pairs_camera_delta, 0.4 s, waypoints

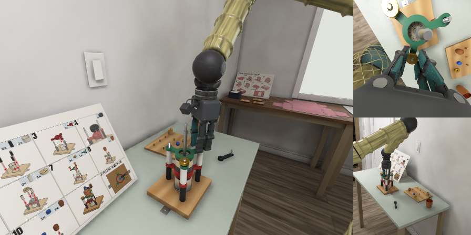R 77 81 513, -4 94 35, -33 -34 88, 24. Base. Camera 423, 3 -94 -35

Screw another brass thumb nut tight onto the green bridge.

position x=+1 y=+0 z=-2 rotation rx=-2.0 ry=+45.3 rz=+16.5 grip=-4 | base forward=+0 left=+0 turn_left=+0.0
